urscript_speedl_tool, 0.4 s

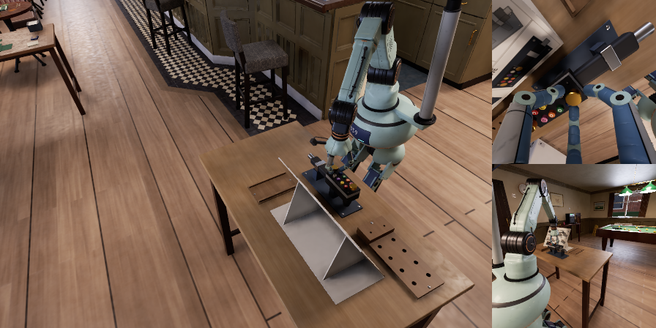R 277 868 906, -1 100 0, 68 0 73, 34, tips 0 -25 147, 22 12 147, -21 12 147. Base. Camera 1003, -5 67 74, 100 8 0

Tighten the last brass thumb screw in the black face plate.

speedl(in_tool([0.000, 0.000, 0.000, 0.00, 0.00, 0.00]), a=5)
rq_move(215)
set_thumb([0.000, 0.013, 0.000])
set_index([-0.014, -0.008, 0.000])
set_middle([0.012, -0.007, 0.000])
set_base([0.000, 0.000, 0.000])
